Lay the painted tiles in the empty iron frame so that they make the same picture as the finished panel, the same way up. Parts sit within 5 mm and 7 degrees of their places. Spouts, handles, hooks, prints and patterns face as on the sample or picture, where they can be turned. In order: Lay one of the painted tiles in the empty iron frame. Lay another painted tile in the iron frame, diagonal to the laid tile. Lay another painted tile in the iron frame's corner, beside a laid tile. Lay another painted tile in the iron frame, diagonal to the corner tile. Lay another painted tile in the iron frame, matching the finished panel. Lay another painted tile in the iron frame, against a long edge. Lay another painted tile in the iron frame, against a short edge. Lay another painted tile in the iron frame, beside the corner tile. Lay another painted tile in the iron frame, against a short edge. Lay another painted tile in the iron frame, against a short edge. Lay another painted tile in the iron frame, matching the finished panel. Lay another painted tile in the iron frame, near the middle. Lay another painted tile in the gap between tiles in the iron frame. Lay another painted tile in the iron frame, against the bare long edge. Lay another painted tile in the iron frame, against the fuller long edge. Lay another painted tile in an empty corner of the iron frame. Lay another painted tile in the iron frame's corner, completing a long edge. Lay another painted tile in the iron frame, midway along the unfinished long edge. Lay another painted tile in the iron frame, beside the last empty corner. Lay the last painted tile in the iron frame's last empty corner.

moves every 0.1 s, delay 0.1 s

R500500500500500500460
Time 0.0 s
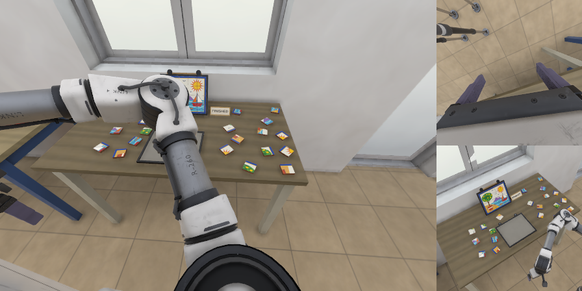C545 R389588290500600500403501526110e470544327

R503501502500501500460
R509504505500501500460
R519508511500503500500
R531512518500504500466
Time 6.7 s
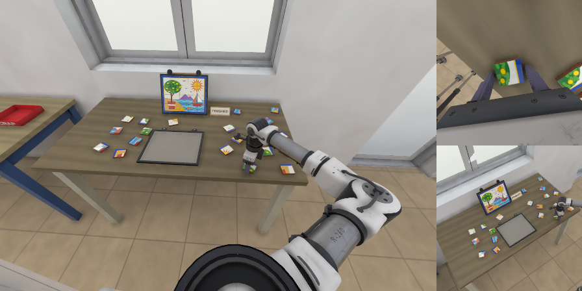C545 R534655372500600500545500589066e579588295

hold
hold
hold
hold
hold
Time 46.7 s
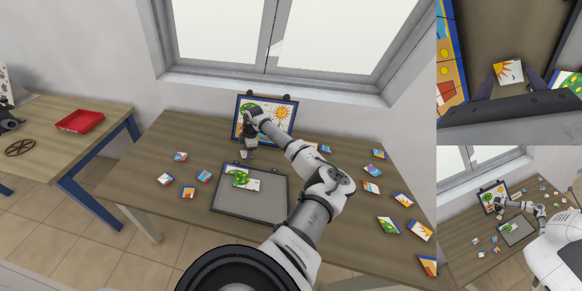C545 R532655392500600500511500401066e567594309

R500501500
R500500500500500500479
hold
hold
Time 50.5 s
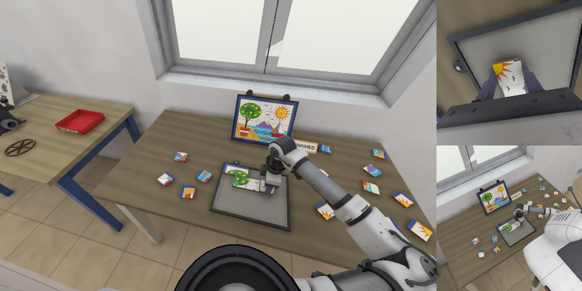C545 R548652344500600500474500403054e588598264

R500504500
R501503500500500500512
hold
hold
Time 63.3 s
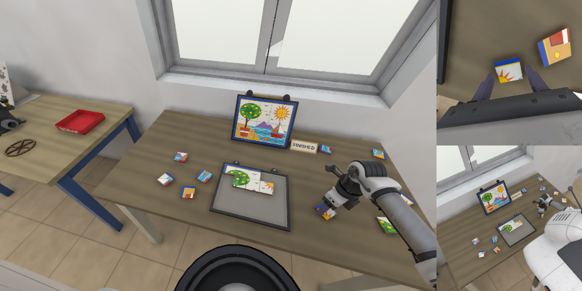C545 R599653321500600500590500543066e590587232

R500507499
R500504500
R500502500
hold
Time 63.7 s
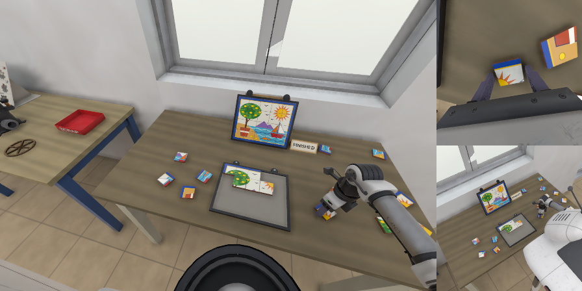C545 R599656321500600500590500543066e589589231

R500500500500500500479
hold
hold
hold
hold
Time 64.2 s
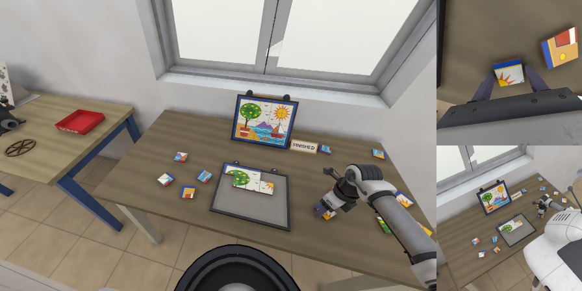C545 R599656321500600500590500543063e589589231

hold
hold
hold
R500493500e500501499
R500486500
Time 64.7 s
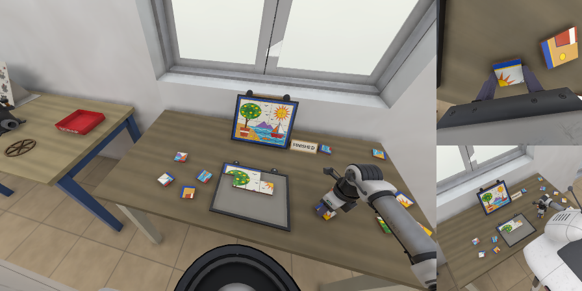C545 R599655321500600500590500543054e589589231

R498481501500504500500
R495479503500509500500
R489483505500517500500
R485488507500525500500
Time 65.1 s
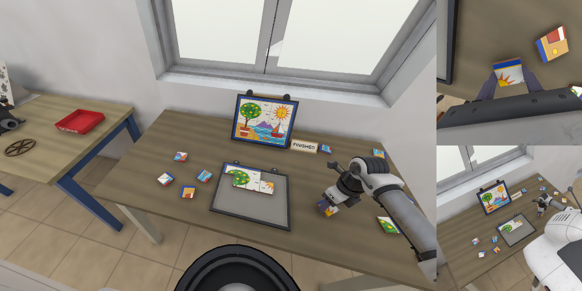C545 R598647321500600500594500535054e590586231

R482494510500530500500
R481498510500532500500
R481500510500533500500
R481500510500533500500
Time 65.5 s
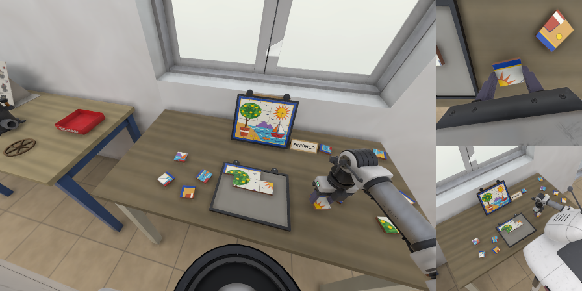C545 R589645326500600500599500486054e590585236

R481500510500533501500e501507511
R481500510500533501500e500510512
R480500510500533500500e500509512
R481500510500533500500e501504511
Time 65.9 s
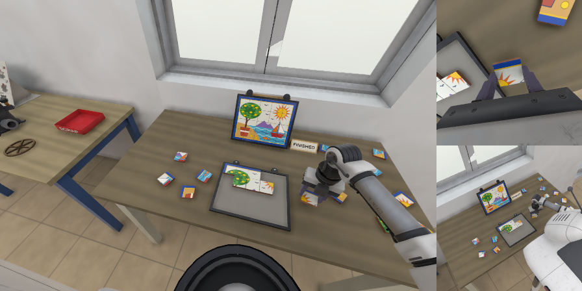C545 R582645329500600499585500447054e591588239

R481501510500533500500e501504511
R481500510500533500500e500507513
R480500510500533500500e500506512
R481502510500534500500e500507512
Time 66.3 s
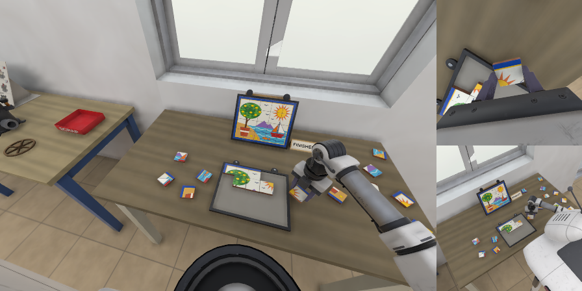C545 R573645334500600500546500411054e591591246

R481503510500534500500
R481505510500533500500
R481505510500531500500
R483506509501529500500
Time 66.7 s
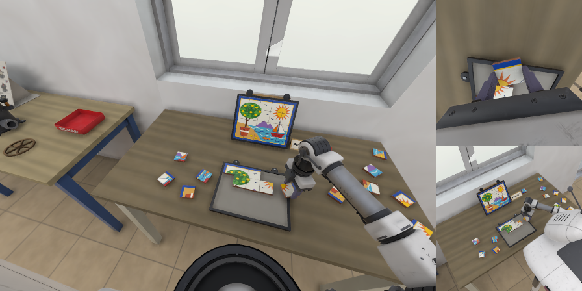C545 R566647338500600500506500400054e591593250

R487506507501524500500
R491505505500517501500
R495504502500509501500
R498503501500504500500
